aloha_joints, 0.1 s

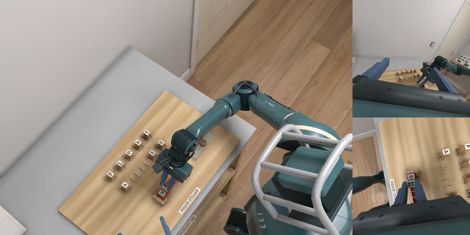R joints 54 36 -62 113 -113 80 -6, 424 -51 92, 12 40 -91, 96 -29 0, 19. L joints 8 24 16 139 -102 67 -13, 412 167 314, 64 -76 -7, -75 -65 10, 110. Torso joints 385. Base. Camera 224 457 1628, 15 -44 -89, -94 -34 1
[0.133, 0.418, 0.276, 2.433, -1.782, 1.174, -0.230, 1.00, 0.942, 0.625, -1.089, 1.974, -1.967, 1.399, -0.102, 0.17, 0.385, 0.000, 0.000, 0.000]

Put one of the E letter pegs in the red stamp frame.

[0.133, 0.418, 0.276, 2.433, -1.782, 1.174, -0.230, 1.00, 0.920, 0.625, -1.102, 1.963, -1.991, 1.374, -0.112, 0.00, 0.385, 0.000, 0.000, 0.000]
